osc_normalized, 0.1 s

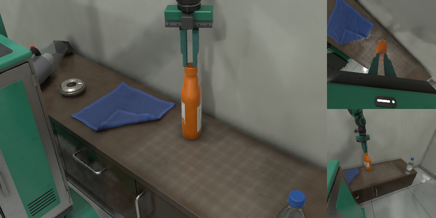R 480 606 263, 0 1 -100, 84 55 0, 17. Camera 1115 -143 797, -58 57 -58, 73 68 -6

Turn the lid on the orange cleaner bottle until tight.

[0.000, 0.000, 0.000, 0.000, 0.000, 0.000, 0.73]
